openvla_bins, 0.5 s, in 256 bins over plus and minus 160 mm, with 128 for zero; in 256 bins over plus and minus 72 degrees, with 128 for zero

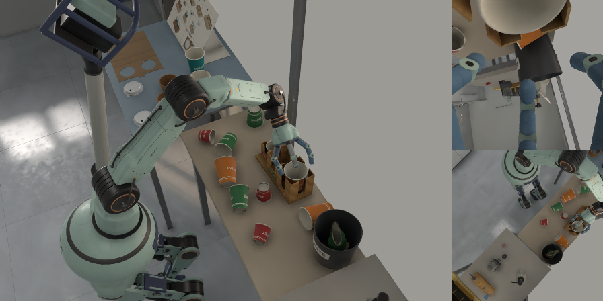R 237 55 1550, 36 93 4, 78 -27 -56, 71, tips 0 -62 147, 54 31 147, 5 -3 135. Base. Camera 1437, -6 -63 -77

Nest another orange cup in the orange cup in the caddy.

119 155 90 164 164 136 126 128 128 128 128 128 128 128 128 128 128 128 128
